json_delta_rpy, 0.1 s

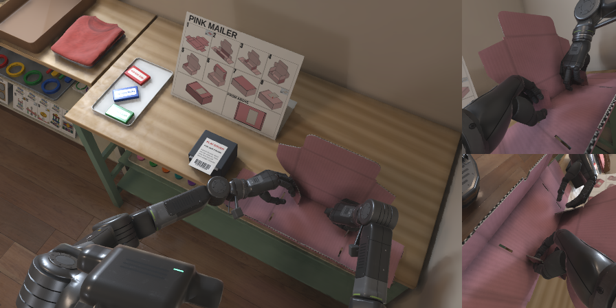R 581 -219 767, 22 -30 -93, 14 95 -27, 23, tips 10 32 124, 19 45 118, 5 94 124, -11 41 107, -27 75 108. L 579 -23 783, 26 -66 -70, -71 36 -61, 21, tips 15 -29 124, 21 -65 125, 4 -64 125, -12 -65 122, -28 -67 109. Base. Camera -14 -135 1924, 48 25 -84, 47 -88 1

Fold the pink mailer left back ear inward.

{"right": {"grip": 0.09}, "left": {"position": {"x": -3.0, "y": 3.0, "z": 11.6}, "grip": 0.22}}
